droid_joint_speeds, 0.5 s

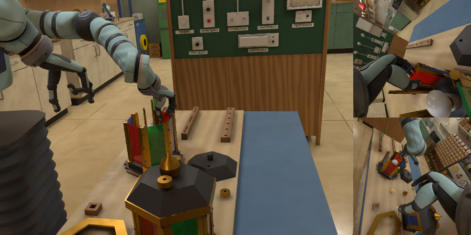R joints 146 92 -147 130 -92 34 -173, 409 -250 289, 0 0 -100, 80 60 0, 40, tips 13 3 104, 13 75 105, 5 37 62. L joints 98 8 -101 50 113 -114 147, 565 34 142, -13 18 -98, -64 -77 -5, 22, tips 13 -22 104, 18 -58 106, 4 -56 105. Torso joints 288. Base. Camera 665 -912 491, -6 93 -35, 100 4 -8

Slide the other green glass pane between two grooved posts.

[0.00, 0.00, 0.00, 0.00, 0.00, 0.00, 0.00, 0.50, 0.000, 0.000, 0.000, 0.000, 0.000, 0.000, 0.000, 0.000, 0.000, 0.11, 0.08, 0.04, 0.10, 0.11, -0.10, 0.04, 0.74, 0.000, 0.000, 0.000, 0.000, 0.000, 0.000, 0.000, 0.000, 0.000, 0.000, 0.000, 0.000, 0.000]
